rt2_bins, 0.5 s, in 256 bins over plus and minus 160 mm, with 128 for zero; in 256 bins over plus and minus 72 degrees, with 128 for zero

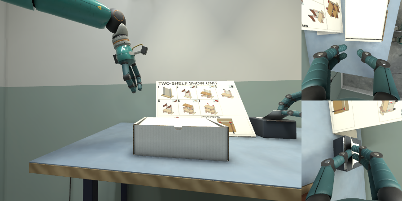R 740 -426 115, 68 52 -52, 61 -1 79, 0, tips 0 -7 145, 12 7 146, -12 7 147. L 615 147 202, 20 -24 -95, -98 0 -21, 24, tips 0 21 145, 12 -20 146, -12 -20 146. Base. Camera 183 15 151, 99 17 1, 17 -99 0

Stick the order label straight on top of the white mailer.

0 130 142 183 128 116 128 254 128 128 128 128 128 128 128 128 128 128 128 128 128 128 128 205 128 128 128 128 128 128 128 128 128 128 128 128
